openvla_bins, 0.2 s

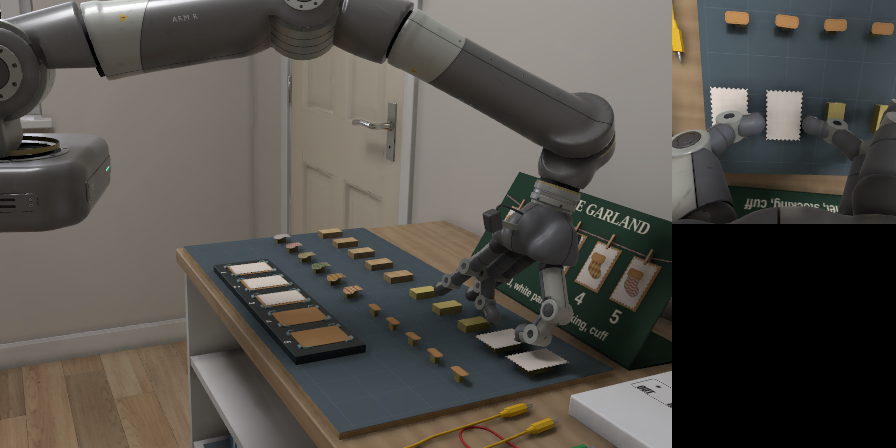R 230 142 980, -31 94 13, -42 -26 87, 42, tips 0 -34 158, 30 123 159, 0 31 161, -30 124 157. Base. Camera 427, 2 -96 -26

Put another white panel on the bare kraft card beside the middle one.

128 128 128 128 127 128 71 128 128 128 128 128 128 128 128 128 128 128 128 128 128 128
